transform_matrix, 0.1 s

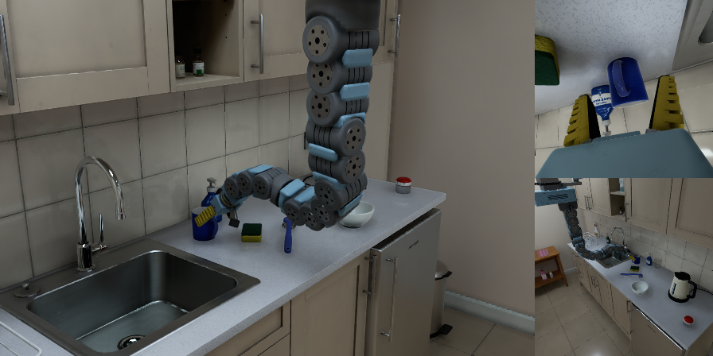R 672 -166 993, 69 -15 -71, 21 98 0, 92. Base. Camera -531 1049 1636, 60 -75 -28, -78 -63 0
matrix: -0.690 0.213 0.692 0.672 0.150 0.977 -0.151 -0.166 -0.708 -0.001 -0.706 0.993; gripper: 0.092
base: 0.000 0.000 0.000

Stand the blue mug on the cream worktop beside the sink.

matrix: -0.691 0.210 0.692 0.627 0.149 0.978 -0.147 -0.156 -0.708 0.002 -0.706 0.992
